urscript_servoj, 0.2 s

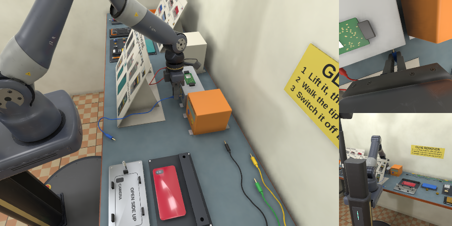R joints -1 53 77 -12 53 24, 563 -31 49, -4 -17 -98, -26 -95 17, 10. Torso joints 513. Base. Camera 266 -560 602, 30 60 -74, 89 -45 0
servoj([-0.0135, 0.9237, 1.3415, -0.2125, 0.9303, 0.4136])
rq_move(231)
set_torso([0.513])
set_base([0.000, 0.000, 0.0000])

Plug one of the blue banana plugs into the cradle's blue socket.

servoj([-0.0049, 0.9521, 1.2817, -0.2092, 0.9595, 0.3974])
rq_move(255)
set_base([0.000, 0.000, 0.0001])
